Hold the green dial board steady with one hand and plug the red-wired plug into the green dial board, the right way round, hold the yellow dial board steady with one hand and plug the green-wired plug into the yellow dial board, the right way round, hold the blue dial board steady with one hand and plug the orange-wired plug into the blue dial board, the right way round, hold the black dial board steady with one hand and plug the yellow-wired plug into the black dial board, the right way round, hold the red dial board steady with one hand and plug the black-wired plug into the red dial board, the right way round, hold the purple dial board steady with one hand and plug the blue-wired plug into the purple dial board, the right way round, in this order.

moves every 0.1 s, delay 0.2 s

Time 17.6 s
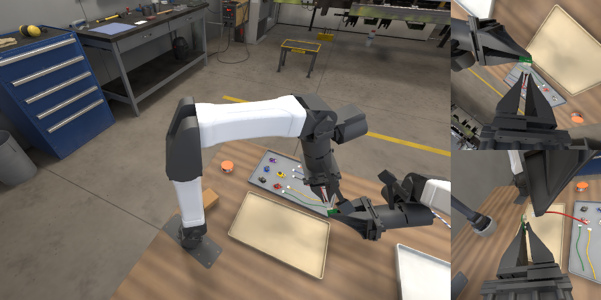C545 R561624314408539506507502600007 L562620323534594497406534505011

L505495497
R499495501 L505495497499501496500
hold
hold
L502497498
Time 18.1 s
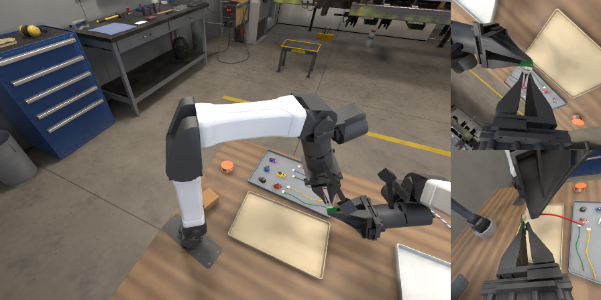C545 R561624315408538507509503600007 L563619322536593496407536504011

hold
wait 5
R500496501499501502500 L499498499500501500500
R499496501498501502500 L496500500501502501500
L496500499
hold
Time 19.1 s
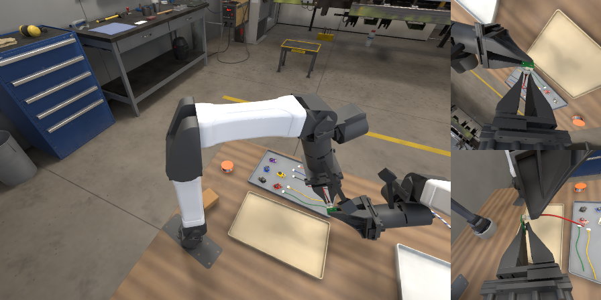C545 R561623315407537507509504600007 L562620323535594496406535505011

L499499499
hold
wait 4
R502496506500502502500 L494497483496504500500
R504494512501504504500 L489495467491507501500
R506492517502506505500 L483492452486510502500
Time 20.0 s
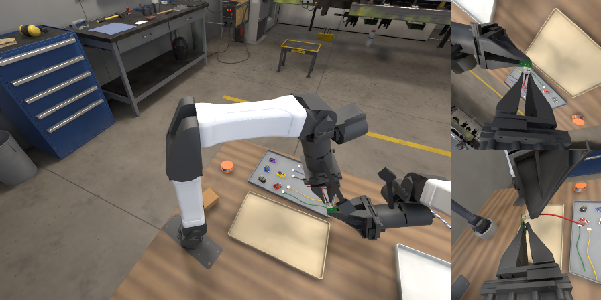C545 R561623315408537507509504599007 L562620322535594496407535506011

R509490522503507506500 L477489438481513504500
R511489525504508507500 L473486426476516505500
R514487529505509508500 L469483416472519506500
R515485531506510509500 L467480411468521507500
R516485533 L465479408465521507500
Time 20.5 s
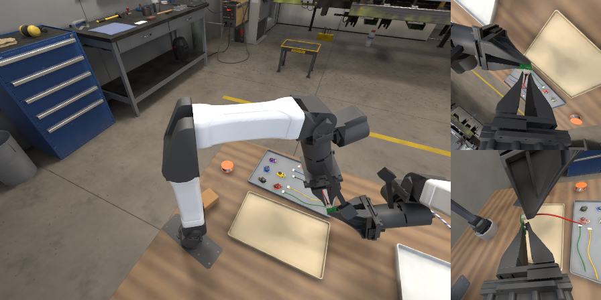C545 R561624316408537508510504599007 L561619320534594496406534505011

R517484533507511509500 L465478407464521507500
hold
L466478408464522507500
R516484534 L466478408
R516483534507511510500
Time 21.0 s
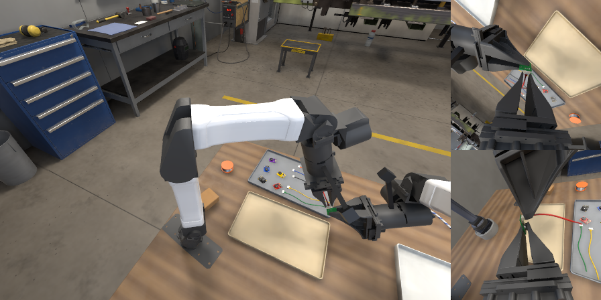C545 R562624315408538508510505599007 L561620319534594498406534506011

hold
R516484533507510510500 L468478412464521506500
R511487526505508508500 L478483432473517503500
R505490517504505506500 L488489456483512500500
R501493510502503504500 L495493478492507499500
R498495502500501503500 L501497498501502498500
R495497496499499502500 L504499515507497498500
R494498491499498501500 L506500528512493498500
R495498491498498500500 L506499529513493498500
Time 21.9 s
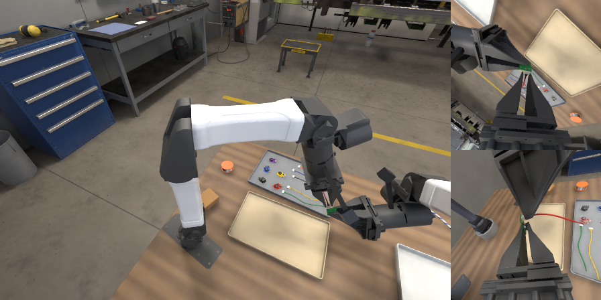C545 R561624315408538506509506599007 L562620320535594501407535506011

R495499491 L506499528
hold
R495499491499498500500
hold
R496498492499498499512 L505499525510494498500
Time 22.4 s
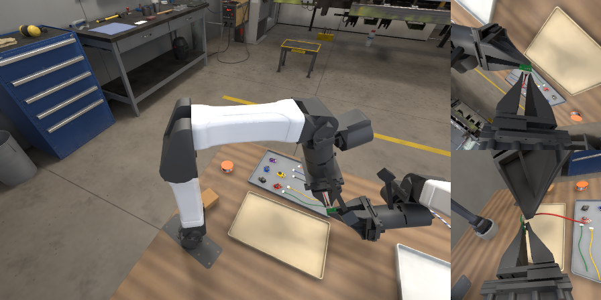C545 R560624314407537506509506599007 L562620322536593504407535505011

R498498496499499500500 L503499514506497498500
R499497500500500500500 L501499502502500499500
R499497501 L501499498500501499500
R501496501501500500500 L500500499
R511497500503500499500 L496503499502501499500
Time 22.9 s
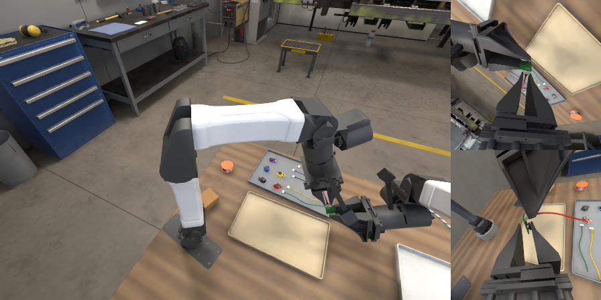C545 R561624315407537506509507599019 L562620322535594504406535505011

R523497499507499498500 L488508497504501501500
R538496501518499496500 L468519496510500507500
R549497503530500494500 L449529498516499512500
R553500503538499491500 L439532502521499514500
R553503501541499487500 L438530509523500513500
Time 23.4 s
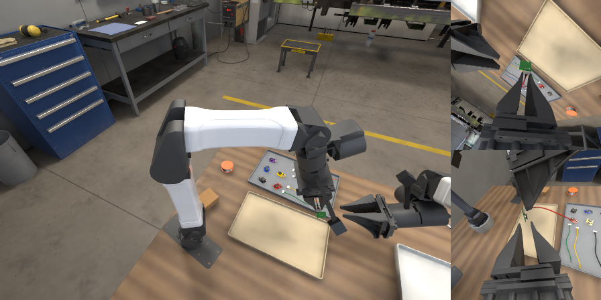C545 R573621314409538515508481598019 L552627321528595515404526510011

R555507499541498484500 L440528515526502511500
R558510496542498481500 L441528520528503510500
R560509496541498478500 L446527524529505508500
R556508497537498477500 L453526526527506505500
R540506498526499482500 L465529524520504504500
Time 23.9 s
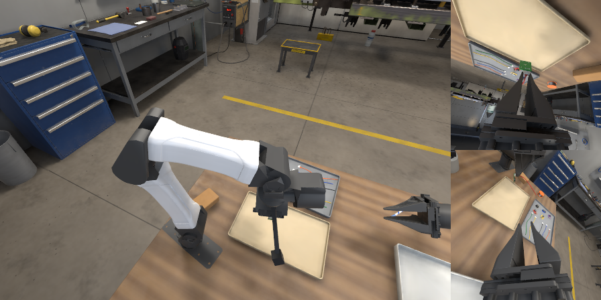C545 R597623313418542539494426567019 L528640327516585550402506520011

R523504499514500489500 L481532519511502502500
R511502499506500494500 L493530512505500501500
L496524508502499501500
R503499500 L498514505
R503498500502500498500 L498508504
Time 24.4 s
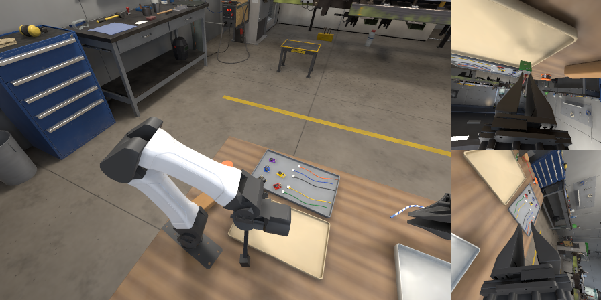C545 R610626312426544551477412542019 L517655336515572568403496526011

hold
hold
hold
hold
hold
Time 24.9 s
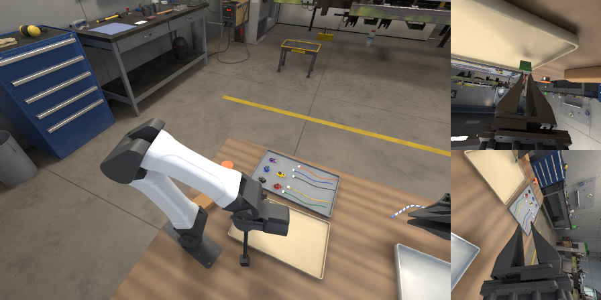C545 R610626312426544551477412542019 L516656337515572568403496525011

hold
hold
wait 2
L499504501501500500509
L500506500501500499500
L500508499
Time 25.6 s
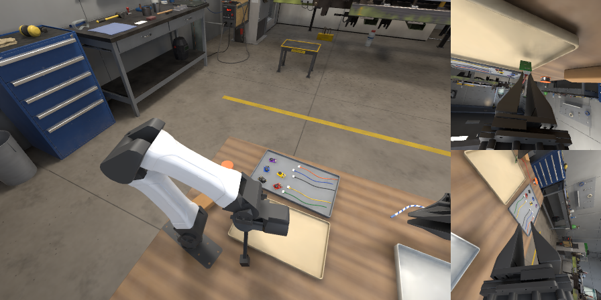C545 R610626312426544551477412542019 L516656337515572568403496525011

L500508497502500500509
L497508495
L495507494501500501500
L493508493
L494509493501500502500
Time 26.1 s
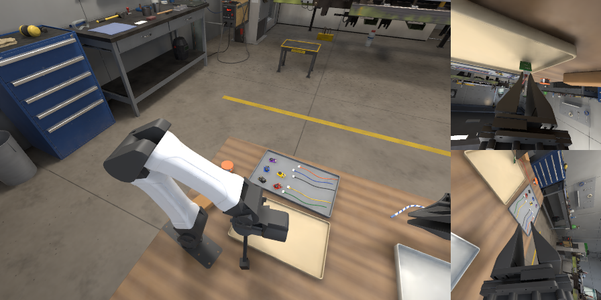C545 R610626312426544551477412542019 L516659335516571569403497526011

L496510494501500501500
L497509496500499500500
L497507498
L498506498500500501510
L498504498500500501507
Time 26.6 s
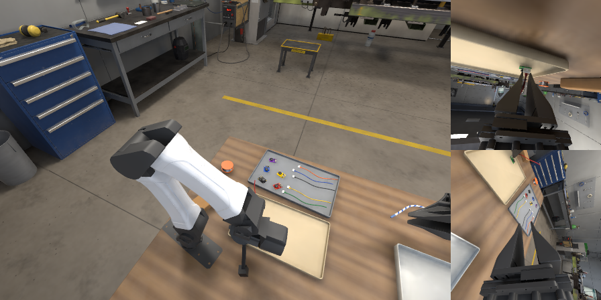C545 R610626312426544551477412542019 L515661332516571569403497525011

hold
hold
hold
hold
hold
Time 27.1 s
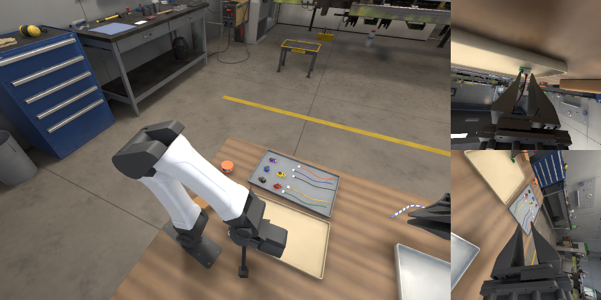C545 R610626312426544551477412542019 L515662332515570569403496525018

L501489494499500500500
L502475489498501501500
L500464481494505508500
L496463474489510517505
L499475469483518526500
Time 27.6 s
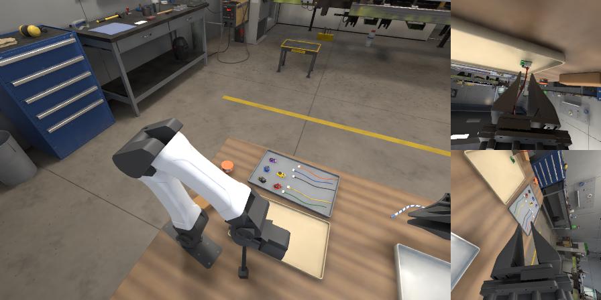C545 R610626312426544551477412542019 L515654329513572568404492527018

L505489469478524532500
L514494478476530531500
L523492491476533527500
L531492505477534520500
L536495516479535516500
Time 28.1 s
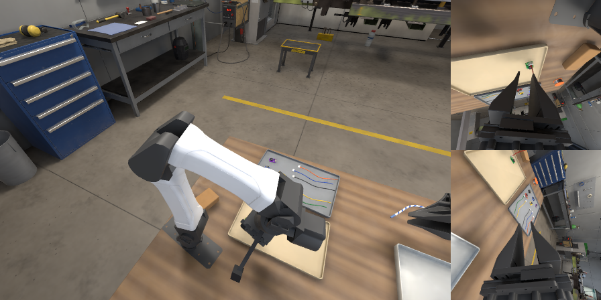C545 R610626312426544551477412542019 L517647318493592538436466569023

L540497528480536511500
L544500537480537507500
L545505546481537503500
L544510552483537500500
L540513559486535498500
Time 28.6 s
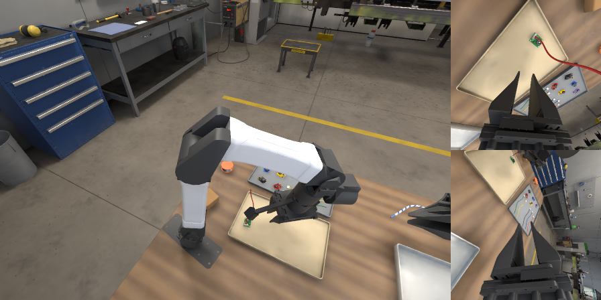C545 R610626312426544551477412542019 L535645331488599512496487599023

L536514565488534496500
L531516568490533494500
L527517567492531493500
L522520561493527492500
L517522552495522493500
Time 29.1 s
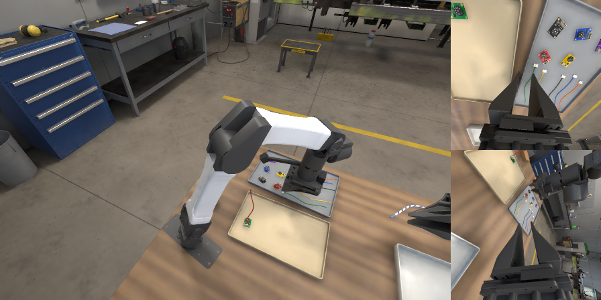C545 R610626312426544551477412542019 L549651358494600498547504588023

L510525535496515495500
L505526520497509497500
L503519509
hold
L500509500
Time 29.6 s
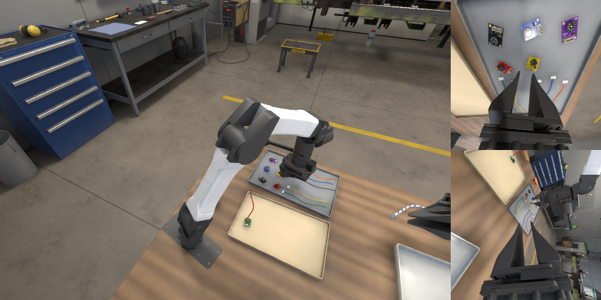C545 R610626312426544551477412542019 L554660376500600493570505571023

hold
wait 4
L500513498498501501500
L500517498
L501517498
L503514498499501500500
